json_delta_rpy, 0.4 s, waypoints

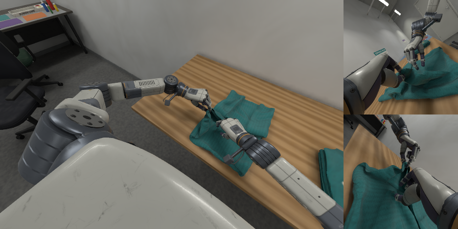R 491 55 59, 32 28 -90, 40 83 40, 15, tips 15 26 124, 15 67 125, 6 44 74, -10 41 66, -21 39 60. L 522 152 104, 21 -64 -74, -14 73 -67, 0, tips 16 -41 122, 17 -55 124, 7 -45 63, -11 -43 56, -22 -42 51. Base. Head 39 54. Camera 107 46 609, 46 37 -81, 63 -78 0

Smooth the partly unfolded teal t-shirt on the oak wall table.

{"right": {"position": {"x": -7.4, "y": -48.7, "z": 19.5}, "rotation": {"roll": -1.6, "pitch": 7.6, "yaw": -8.5}, "grip": 0.16, "thumb": {"thumb_x": 0.7, "thumb_y": -0.5, "thumb_z": -0.2}, "index": {"index_x": 0.5, "index_y": 0.3, "index_z": -0.2}, "middle": {"middle_x": -0.1, "middle_y": 0.2, "middle_z": -0.2}, "ring": {"ring_x": -0.1, "ring_y": -0.7, "ring_z": 0.1}, "little": {"little_x": 0.3, "little_y": -0.1, "little_z": 0.0}}, "left": {"position": {"x": -0.1, "y": -0.1, "z": 0.2}, "thumb": {"thumb_x": 4.1, "thumb_y": -31.2, "thumb_z": -17.2}, "index": {"index_x": 5.9, "index_y": 31.8, "index_z": -18.9}, "middle": {"middle_x": 0.0, "middle_y": 0.0, "middle_z": -0.1}, "ring": {"ring_x": -0.2, "ring_y": -0.3, "ring_z": -0.2}, "little": {"little_x": 0.6, "little_y": 0.4, "little_z": 0.6}}}
